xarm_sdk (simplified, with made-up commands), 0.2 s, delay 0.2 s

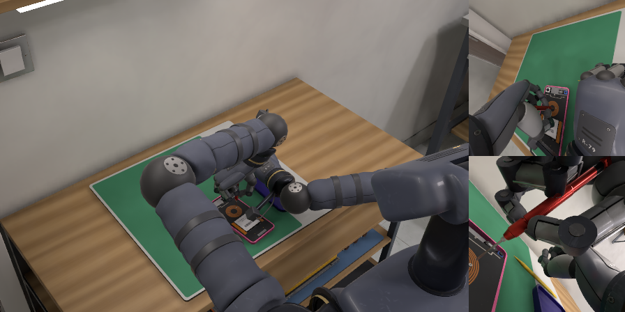R 688 13 835, 77 -5 -64, 62 31 72, 0, tips 35 65 102, 21 42 64, 5 40 64, -10 38 59, -22 38 55. L 556 87 850, -15 -14 -98, -41 -89 19, 0, tips 18 -36 107, 19 -57 108, 6 -45 63, -11 -43 56, -22 -42 51. Base. Camera -283 470 1796, 69 -31 -66, -39 -92 2
right.set_servo_cartesian([688.3, 13.1, 835.2, 131.3, 15.3, 99.6])
right.set_gripper_position(0)
right.move_thumb(34.8, 65.1, 101.9)
right.move_index(20.7, 41.7, 63.9)
right.move_middle(5.4, 40.0, 64.2)
right.move_ring(-9.9, 38.0, 59.0)
right.move_little(-22.1, 37.8, 54.8)
left.set_servo_cartesian([555.8, 87.0, 850.1, 168.8, 4.1, -25.2])
left.set_gripper_position(0)
left.move_thumb(18.4, -36.1, 106.6)
left.move_index(19.3, -56.8, 108.4)
left.move_middle(6.1, -45.3, 62.9)
left.move_ring(-10.5, -43.0, 55.8)
left.move_little(-21.8, -41.7, 51.0)
base.move(0.0, 0.0, 0.0)

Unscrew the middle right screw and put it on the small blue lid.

right.set_servo_cartesian([688.4, 13.4, 835.1, 131.3, 15.3, 99.6])
right.move_thumb(34.3, 65.5, 101.7)
right.move_index(20.6, 41.7, 64.5)
right.move_middle(5.4, 39.7, 64.3)
right.move_ring(-9.9, 38.0, 58.9)
right.move_little(-21.8, 37.4, 55.0)
left.set_servo_cartesian([558.1, 89.8, 851.3, 168.8, 4.2, -69.2])
left.move_thumb(19.3, -44.2, 102.6)
left.move_index(19.3, -51.4, 105.7)
left.move_middle(6.2, -45.1, 62.8)
left.move_ring(-10.8, -43.2, 55.4)
left.move_little(-21.3, -41.7, 51.0)
